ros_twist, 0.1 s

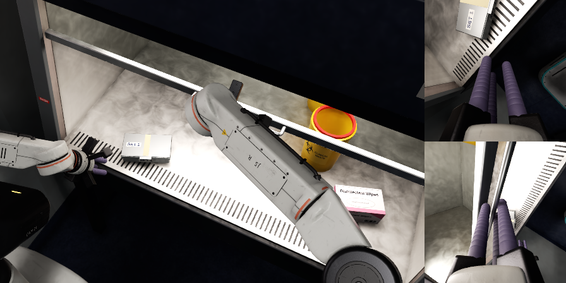R 635 -129 426, 62 0 -78, -39 -87 -31, 18. L 520 240 104, 53 -8 -85, -52 -81 -25, 26. Camera 2 -320 1219, 55 21 -81, 43 -90 6

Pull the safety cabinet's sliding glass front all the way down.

right_twist: {linear: {x: -0.039, y: -0.003, z: -0.228}, angular: {x: 0.00, y: 0.00, z: 0.00}}
right_gripper: {position: 0.008}
left_twist: {linear: {x: 0.000, y: 0.000, z: 0.000}, angular: {x: 0.00, y: 0.00, z: 0.00}}
left_gripper: {position: 0.026}
